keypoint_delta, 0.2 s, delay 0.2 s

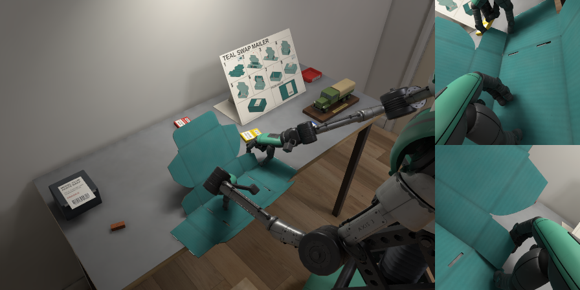R 142 890 951, -32 95 -4, -80 -25 55, 37, tips 15 21 124, 24 74 125, 6 73 125, -10 40 66, -22 39 60. L 37 902 769, -1 100 1, -24 0 -97, 45, tips 15 -17 124, 24 -77 125, 6 -77 125, -10 -40 66, -21 -39 59. Base. Camera 919, 0 65 76, 100 0 0

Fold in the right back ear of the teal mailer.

R515486445488501523497496517t500500500i500498500m500499499r500500500l501500499 L500514498502501494504501504t501502500i501494500m499500500r500500500l500500500 B500500500
